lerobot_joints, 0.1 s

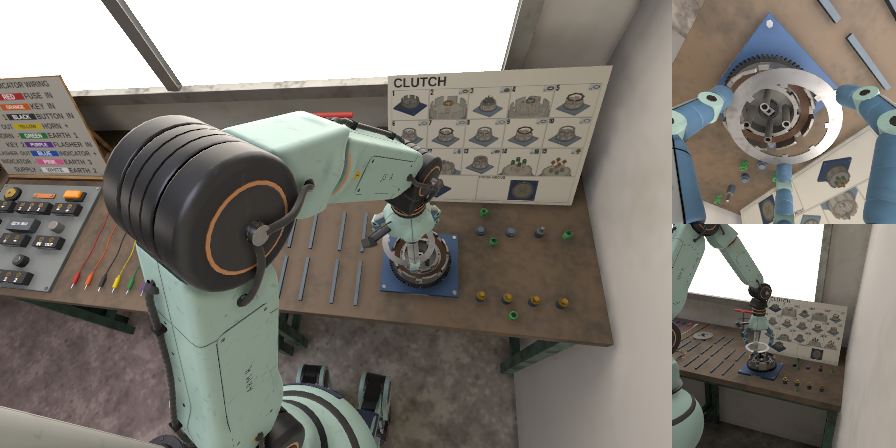R joints 28 15 118 8 39 -47, 349 -189 111, 0 1 -100, 97 23 0, 102, tips 0 -58 147, 52 29 147, -52 30 146. Torso joints 236. Base. Camera 21 -212 810, 45 23 -87, 15 -97 -18
{"j1.pos": 27.7, "j2.pos": 14.6, "j3.pos": 118.3, "j4.pos": 7.8, "j5.pos": 39.0, "j6.pos": -46.7, "grip.pos": 72, "thumb_x.pos": 0.0, "thumb_y.pos": -58.4, "thumb_z.pos": 146.7, "index_x.pos": 51.5, "index_y.pos": 29.4, "index_z.pos": 146.9, "middle_x.pos": -51.9, "middle_y.pos": 29.9, "middle_z.pos": 146.5, "t1.pos": 235.9, "forward.pos": 0.0, "left.pos": 0.0, "turn_left.pos": 0.0}

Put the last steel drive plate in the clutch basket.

{"j1.pos": 30.0, "j2.pos": 18.0, "j3.pos": 117.6, "j4.pos": 7.4, "j5.pos": 36.3, "j6.pos": -48.6, "grip.pos": 62, "thumb_x.pos": 0.0, "thumb_y.pos": -50.8, "thumb_z.pos": 146.7, "index_x.pos": 40.7, "index_y.pos": 23.8, "index_z.pos": 146.9, "middle_x.pos": -40.4, "middle_y.pos": 24.0, "middle_z.pos": 146.5, "t1.pos": 235.9, "forward.pos": 0.0, "left.pos": -0.1, "turn_left.pos": 0.0}
